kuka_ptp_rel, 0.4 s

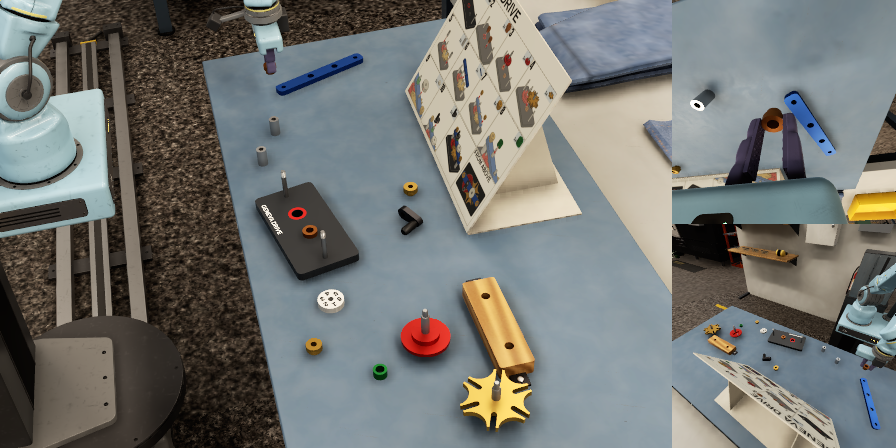R joints -29 32 -23 113 8 45 -18, 512 90 85, -1 0 -100, 0 100 0, 22. Torso joints 535. Camera 377 -1511 1064, 11 74 -66, 98 -21 -7

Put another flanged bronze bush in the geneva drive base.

GRIP(0.0)
